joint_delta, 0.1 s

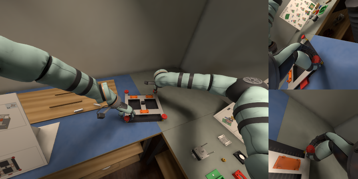R joints 90 66 -85 94 79 -83 113, 627 -287 46, 0 2 -100, 86 -51 -1, 24, tips 11 21 104, 20 57 105, 6 58 105. L joints 134 26 -135 98 21 28 67, 448 -52 47, 0 0 -100, 17 99 0, 24, tips 13 -21 104, 20 -58 105, 5 -58 105. Torso joints 181. Base. Head -12 30. Camera 191 -21 483, 72 -18 -67, -20 -98 4

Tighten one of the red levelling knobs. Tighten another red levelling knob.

R553420449422629312783486t504514496i499494498m500491497 L460466521375285744376485t499487497i499507498m500506498 B500500500
